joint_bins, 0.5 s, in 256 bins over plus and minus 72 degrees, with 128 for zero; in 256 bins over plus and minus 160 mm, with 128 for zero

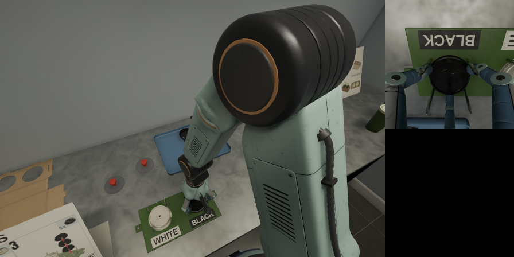R joints -10 17 140 -4 16 -46, 287 55 28, -1 0 -100, 50 86 0, 68, tips 0 -42 147, 36 21 147, -36 21 147. Torso joints 282. Base. Camera 46 176 685, 64 -30 -71, -42 -91 0

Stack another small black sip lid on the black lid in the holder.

128 127 128 128 129 128 146 128 124 128 132 130 128 123 131 128 128 128 128 128
